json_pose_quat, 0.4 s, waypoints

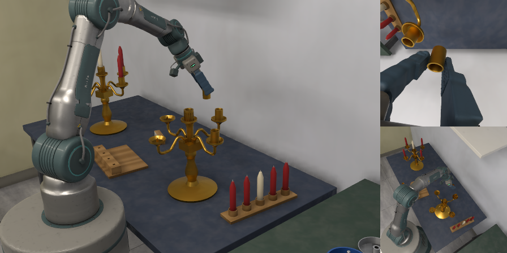R 654 115 325, 43 -23 -87, 45 89 -2, 28. Base. Camera -385 -1073 841, 58 72 -39, 77 -64 -5
{"arm": {"position": [0.654, 0.115, 0.325], "rotation": [0.246, 0.220, 0.942, -0.065], "gripper": 0.028}, "base": [0.000, 0.000, 0.000]}

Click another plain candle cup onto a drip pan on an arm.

{"arm": {"position": [0.542, 0.161, 0.313], "rotation": [0.239, 0.242, 0.938, -0.074], "gripper": 0.000}}
